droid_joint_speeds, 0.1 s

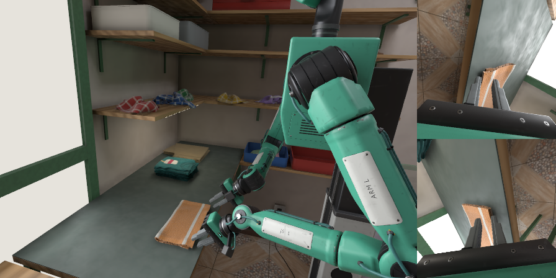R joints 15 28 -85 110 -33 -76 4, 370 -38 837, 76 8 -65, -65 5 -75, 19. L joints -34 18 -19 118 -24 -37 -44, 354 209 836, 75 -4 -66, 66 10 74, 21. Torso joints 824. Base. Camera 145 830 1387, 28 -92 -28, -95 -31 5

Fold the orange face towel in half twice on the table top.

[0.08, 0.04, 0.02, 0.27, 0.33, -0.20, -0.16, 0.80, 0.03, 0.13, -0.06, 0.27, 0.27, -0.44, -0.11, 0.81, 0.001, 0.000, 0.000, 0.00]
